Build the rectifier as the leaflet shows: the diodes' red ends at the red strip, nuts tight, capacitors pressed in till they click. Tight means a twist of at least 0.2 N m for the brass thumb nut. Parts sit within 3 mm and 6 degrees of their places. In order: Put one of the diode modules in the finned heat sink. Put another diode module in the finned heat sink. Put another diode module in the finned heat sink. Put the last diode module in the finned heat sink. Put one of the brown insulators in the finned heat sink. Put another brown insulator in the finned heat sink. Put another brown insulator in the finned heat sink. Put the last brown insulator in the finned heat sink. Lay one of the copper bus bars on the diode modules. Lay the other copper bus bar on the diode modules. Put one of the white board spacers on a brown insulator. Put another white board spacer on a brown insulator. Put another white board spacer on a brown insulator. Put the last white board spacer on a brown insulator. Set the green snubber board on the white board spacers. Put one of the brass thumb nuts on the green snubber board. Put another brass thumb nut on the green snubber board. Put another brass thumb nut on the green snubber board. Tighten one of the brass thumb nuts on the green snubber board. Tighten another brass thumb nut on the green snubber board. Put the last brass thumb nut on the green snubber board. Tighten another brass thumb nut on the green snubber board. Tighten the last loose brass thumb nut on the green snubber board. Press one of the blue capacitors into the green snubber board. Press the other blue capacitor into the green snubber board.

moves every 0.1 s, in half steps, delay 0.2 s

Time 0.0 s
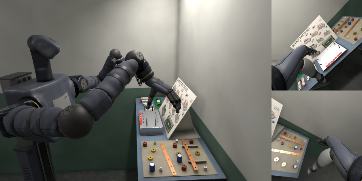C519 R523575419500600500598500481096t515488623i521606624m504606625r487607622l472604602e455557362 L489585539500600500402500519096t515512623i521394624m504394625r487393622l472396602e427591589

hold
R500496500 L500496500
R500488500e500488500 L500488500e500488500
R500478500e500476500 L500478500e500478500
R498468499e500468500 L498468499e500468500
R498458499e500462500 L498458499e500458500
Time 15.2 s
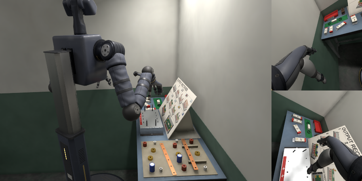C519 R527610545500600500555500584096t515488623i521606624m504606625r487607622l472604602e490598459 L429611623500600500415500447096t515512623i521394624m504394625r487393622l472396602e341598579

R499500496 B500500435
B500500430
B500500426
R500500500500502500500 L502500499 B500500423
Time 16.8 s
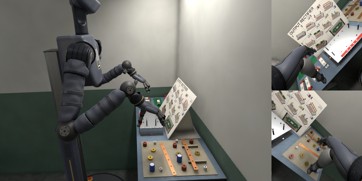C519 R511610446500600500599500512096t515488623i521606624m504606625r487607622l472604602e420598419 L506610571500600500405500530096t515512623i521394624m504394625r487393622l472396602e419598609

R502500501 B500500481
R501500503500498500500 B500500490
R501498503 L499500502
hold
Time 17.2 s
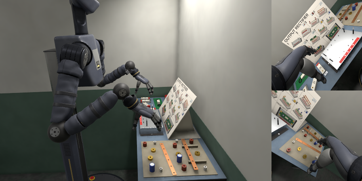C519 R507610440500600500600500506096t515488623i521606624m504606625r487607622l472604602e414598418 L510610565500600500407500536096t515512623i521394624m504394625r487393622l472396602e424598608

hold
hold
E498501
E481507
E453517
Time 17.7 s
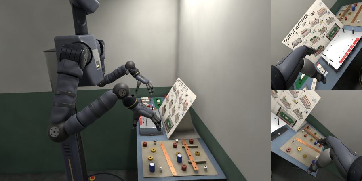C519 R507610440500600500600500507096t515488623i521606624m504606625r487607622l472604602e414598418 L510610565500600500407500537096t515512623i521394624m504394625r487393622l472396602e425597609

E425526
E411531
E418529
E445520
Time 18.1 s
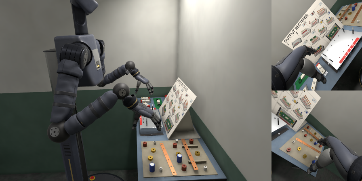C519 R507610440500600500600500507096t515488623i521606624m504606625r487607622l472604602e414598418 L510610565500600500407500536096t515512623i521394624m504394625r487393622l472396602e425597609

hold
hold
hold
hold
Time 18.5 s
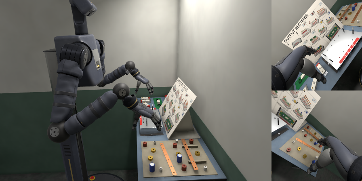C519 R507610440500600500600500507096t515488623i521606624m504606625r487607622l472604602e414598418 L509610565500600500407500536096t515512623i521394624m504394625r487393622l472396602e425597609

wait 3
Lr500501500
Li501500500m501500500r500518501l500505503
Li502500500r501547490l503533506
Li502500500m502500500r502562461l507560489
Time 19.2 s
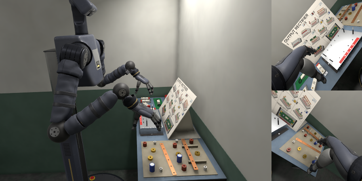C519 R507610440500600500600500507096t515488623i521606624m504606625r487607622l472604602e414598418 L510610565500600500407500536096t515512623i521394624m504394625r487394622l472396602e425597609

Lr502543450l507556460
Lr501516458l502528455
Lr501502481
Ll501500492
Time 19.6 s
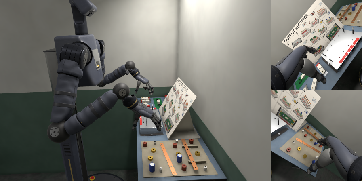C519 R507610440500600500600500507096t515488623i521606624m504606625r487607622l472604602e414598418 L510610565500600500407500536096t515512623i523394624m506394625r489459578l478462579e425597609

Lr500500498l501500498
Rr500499500 Lr500500499l501500498
Ri501500500m501500500r500482501l500494503 Ll500499497
Ri502500500r501452490l503467506 Ll500500498
Ri502500500m502500500r502438461l507441489
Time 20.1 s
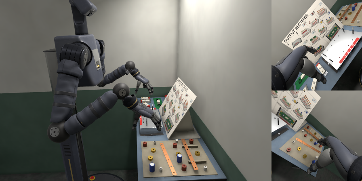C519 R507610440500600500600500507096t515488623i521606624m504606625r487607622l472604602e414598418 L510610565500600500407500536096t515512623i523394624m506394625r490460566l479461562e425598609

Rr502457450l507444460
Rl502472455
Rr501498481l501495470
hold
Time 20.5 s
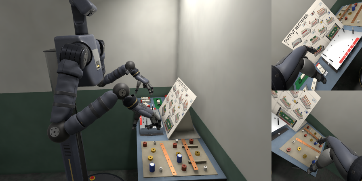C519 R507610440500600500600500507096t515488623i523606624m506606625r489542586l478544591e414598418 L510610565500600500407500536096t515512623i523394624m506394625r490460566l478461560e425598609

Rt500503501i501494501m500497500r500500495l501500496 Lt500497501i500503501m500503500
Rt500511501i501485501m500488500 L501502512500498500500t500494502i500506502r500500499l500500499
Rt500511501i500486501m500488500 L503506530500494500500t500498501i500502501r500500499
Rt500513500i500489500m500488500 L504520554500490500500r500499500
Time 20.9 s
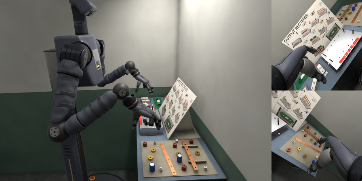C519 R507610440500600500600500507096t515489624i524601625m506604625r490540567l479539560e414598418 L510610565500600500407500536096t515511623i523396625m506395625r490460566l478461560e424597609

Rt500511500i500489500m500488500 L505534576500486500500t500501500r500500501l501500500
Rt500512500i500489500m500488500 L508546592500484500500
Rt500513500i500489500m500488500 L509554603500482500500
Rt500511500i500489500m500488500 L509558609502480500500
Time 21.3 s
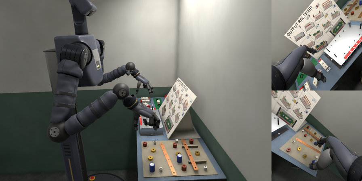C519 R507610440500600500600500507065t515506624i524584626m506587625r490540566l479539559e414598418 L511616579500600499404500528096t515509624i523397625m506397625r490460566l479461559e416594613

Rt500510500i500494500m500489500 L509558609502480498500e474492501
Rt500504500i500495500m500495500 L509558607500480498500e484496499
Rt500503500i500498500m500497500 L507558604500480500500e494496502
Rt500499500 L506552594502482500500
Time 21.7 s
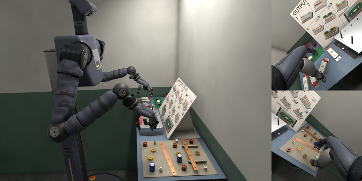C519 R507610440500600500600500507038t515519624i524572626m506573625r490540566l479539559e414598418 L513629603500600500401500514096t515509624i523398625m506397625r490460566l479461559e410591614

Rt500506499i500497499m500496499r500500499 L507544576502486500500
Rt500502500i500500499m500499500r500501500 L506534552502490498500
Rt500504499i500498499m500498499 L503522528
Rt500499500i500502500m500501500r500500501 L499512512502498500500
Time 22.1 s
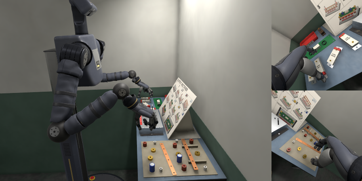C519 R507610440500600500600500507034t515521624i524570625m506570625r490540566l479539559e414598418 L514639621500600500400500502096t515509624i523398625m506397625r490460566l479461559e411591615

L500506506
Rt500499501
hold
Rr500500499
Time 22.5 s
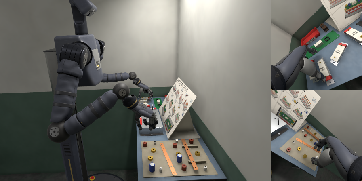C519 R507610440500600500600500507032t515523624i524570625m506570625r490540567l479539559e414598418 L514642625500600500400500500096t515509624i523398625m506397625r490460566l479461559e412591615

hold
L498500498
L484494499
L470488499
L468494499
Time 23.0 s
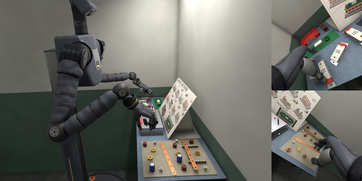C519 R507610440500600500600500507033t515523625i524571625m506570625r490540566l479539559e414598418 L514642625500600501400500500096t515509624i523398625m506397625r490460566l479461559e412591615

L472508499
L482510501
L492506500
hold
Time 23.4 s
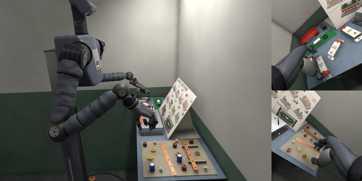C519 R506610440500600500600500507033t515523625i524571625m506570625r490540566l479539559e414598418 L507642625500600501400500500096t515509624i523398625m506397625r490460566l479461559e405589614

hold
hold
L498512502t500495500i500503500m500505500
L498526502
L500530500m500505500
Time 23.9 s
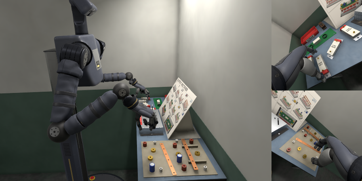C519 R507610440500600500600500507033t515523625i524571625m506570625r490540566l479539559e414598418 L507643625500600500400500500096t515509624i523398625m506397625r490460566l479461559e404589614

L500524500m500505500
L500514500m500505500
Lt500501499i501494498m500505500
L498502500t500506499i501492498m500505500
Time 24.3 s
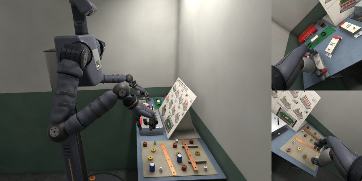C519 R507610440500600500600500507033t515523625i524571625m506570625r490540566l479539559e414598418 L507648625500600500400500500085t515504625i523404627m506403625r490460566l479461559e405590613

Lm500505500
Lt500492501i500497499m500502500r500500499
L500500500t500479502i500505502m500505500r500500497l500500498
Lt500471500i499511502m500509499l500500497
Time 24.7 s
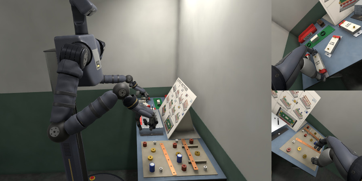C519 R507610440500600500600500507033t515523625i524571625m506570625r490540566l479539559e414598418 L507649625500600501400500500090t515508624i524397625m506409625r490460566l479461559e405590613

Lt500475500i499511503m500513499r500500497l501500497
L500496500m500517498r500500497l501499497
L500492500t500478499i500506501r500500497
L502480500r500500497l500500498
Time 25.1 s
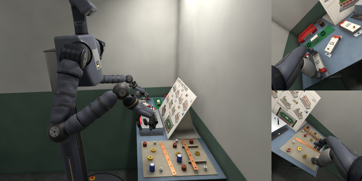C519 R507610440500600500600500507033t515523625i524571625m506570625r490540566l479539559e414598418 L507649625500600501400500500076t516497626i523405627m506407625r490460563l479461557e405590613

L500466500r500500497l500500498
L500438496
L501414488r500499497l500499498
L504400466e502494510
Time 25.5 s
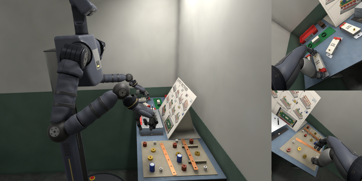C519 R507610440500600500600500507033t515523625i524571625m506570625r490540566l479539559e414598418 L507643625500600500400500500075t516497625i523406627m506408625r490460559l479460553e404588615

L507402440
L510426412r499499499l500499499
R500500498 L513456388
L513482378
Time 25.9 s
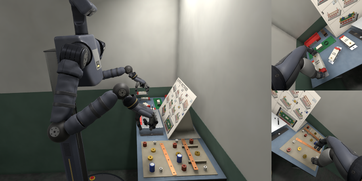C519 R507610440500600500600500507033t515523625i524571625m506570625r490540566l479539559e414598418 L508623615501600501400501500075t516497625i523406627m506408625r490459557l479459552e406589615

L512496376r500498499
L512502374
L512502374
L514502374
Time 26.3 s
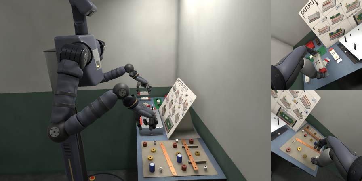C519 R507610440500600500600500507033t515523625i524571625m506570625r490540566l479539559e414598418 L510619588500600501400500500075t516497625i523406627m506408625r490458556l478459551e414597606

L514502374
L512502374
L512502374e549520434
L512502374498500500500e566510463
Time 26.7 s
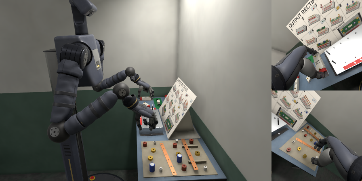C519 R507610440500600500600500507033t515523625i524571625m506570625r490540566l479539559e414598418 L513620560500600501400500500075t516497625i523406627m506408625r490457556l478459551e423605589

L512502376e583502484
L511508378e595496486
L511518382e595490484
L508534402e567492477
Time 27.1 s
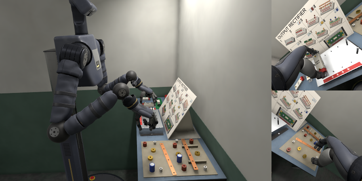C519 R506610440500600500600500507033t515523625i524571625m506570625r490540566l479539559e414598418 L516621536500600501400500499075t516497625i523406627m506408625r490457556l478459551e436607583

L505546430t498478499e527498471
L502540460e503502480
L499528486
L498518498
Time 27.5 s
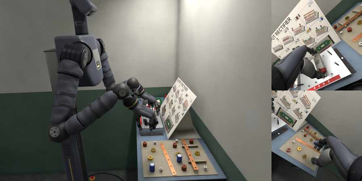C519 R507610440500600500600500507033t515523625i524571625m506570625r490540566l479539559e414598418 L518629513500600501400500500075t515497625i523406628m506408625r490457556l478459551e450605577

L500510500
hold
Lt501477500i500504501
hold
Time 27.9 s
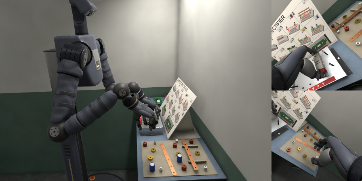C519 R507610440500600500600500507033t515523625i524571625m506570625r490540566l479539559e414598418 L518632512500600500400500500075t514497625i523406628m506408625r490457556l478459551e449606577

hold
L498506502504500500500
L498512500506502498500
L498512498504502498500
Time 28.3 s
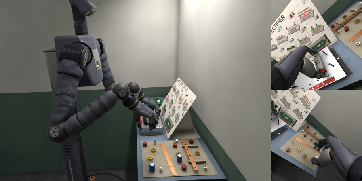C519 R507610440500600500600500507033t515523625i524571625m506570625r490540566l479539559e414598418 L518632512500600500400500500076t515497625i523405627m506408625r490457556l478459551e449606577

L500512500
L500510502
L500510502
L500510500
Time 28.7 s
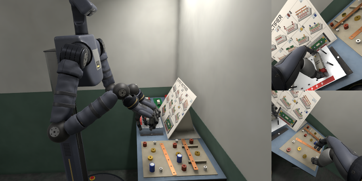C519 R507610440500600500600500507033t515523625i524571625m506570625r490540566l479539559e414598418 L518635512501600503400501501075t515497625i523405627m506408625r490457556l478459551e449606577

L498508500
L498504500
hold
hold
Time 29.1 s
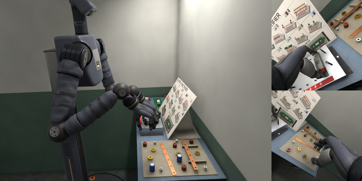C519 R507610440500600500600500507033t515523625i524571625m506570625r490540566l479539559e414598418 L518638512501600503400501501075t515497625i523405627m506408625r490457556l478459551e448606577

Lt500489501i500502501m500508500
L500500500t500501500i500499500m500501500
Lt500501500i500499500m500499500
Lt500502500i500498500m500497500
Lt500503500m500496500
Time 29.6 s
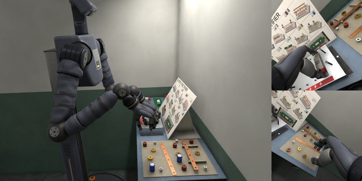C519 R507610440500600500600500507033t515523625i524571625m506570625r490540566l479539559e414598418 L518638512501600503400501500078t515499625i523404627m506407625r490457556l478459551e448606577

L500496500t500503500
L500482500t500503500
L498468506500496500500
L491470532498478500500t500502500i500497499m500496500r500501502l500501501
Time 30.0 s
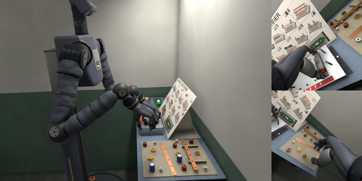C519 R507610440500600500600500507033t515523625i524571625m506570625r490540566l479539559e414598418 L518637512501600503400501501083t515501625i523404627m506403625r490457556l478459551e448606577

L483480561498460500500t500504499i500493498m500494500r500502504l500501503
L476494585496446500500t500504499r500503505e457506516
L474502597496438498500t500504499i500494498m500498500r500501506l501501505e451504518
L473506601496434498500e447504514
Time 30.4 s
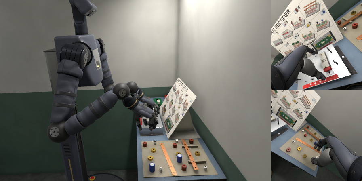C519 R507610440500600500600500507033t515523625i524571625m506570625r490540566l479539559e414598418 L515631521500600501402501479090t514505625i523403627m506398625r490459559l478460553e442607578

L474506599496434498500r500500504l500500503e448502508
L474506599498434498500i501496499l500500502e452500504
L472506599498434498500r500500502l500500502e456498502
L472508599498434498500e460498500
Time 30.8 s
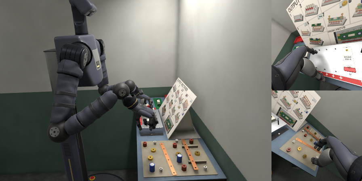C519 R507610440500600500600500507033t515523625i524571625m506570625r490540566l479539559e414598418 L509632543502600498424500435094t514508624i523402627m506397625r490460565l478460557e431607581

L474508599500434496500i500498499e466500496
L474506599500434496500t501501500l501501501e470500493
L474506599500434496500e478500489
L480508599500434496500e491500488
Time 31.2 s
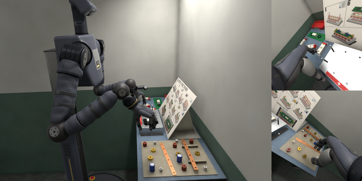C519 R506610440500600500600500507033t515523625i524571625m506570625r490540566l479539559e414598418 L503634565506600498465500406095t514509624i524399626m506397625r490460566l478460559e422607581

L492508598500434496500e511502484
L520506597502434496500
L548508592502438496500e577508471
L567516571502452498500
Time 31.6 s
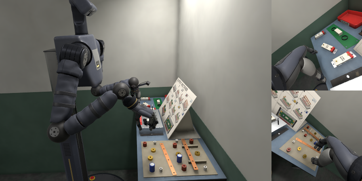C519 R506610440500600500600500507033t515523625i524571625m506570625r490540566l479539559e414598418 L500635587510600501515500401095t515509624i523402627m506397625r490460566l479461560e425607577

L572522547502468498500
L551524528502482498500
L522524511500492498500
L506518502
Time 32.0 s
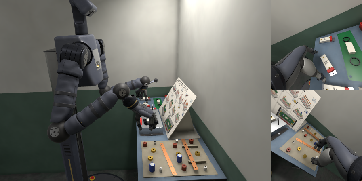C519 R507610440500600500600500507033t515523625i524571625m506570625r490540566l479539559e414598418 L513638601510599505544500410095t515509624i523402627m506397625r490460566l479461560e440608574

L502508502
hold
hold
hold
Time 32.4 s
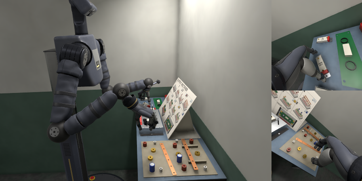C519 R506610440500600500600500507033t515523625i524571625m506570625r490540566l479539559e414598418 L516642602511599506547500412095t515509624i523402627m506397625r490460566l479461560e443607573

hold
L498514498t500495501i500498499m500504500
L500528498502500502500t500494501i500499499m500505500
L500530500m500505500
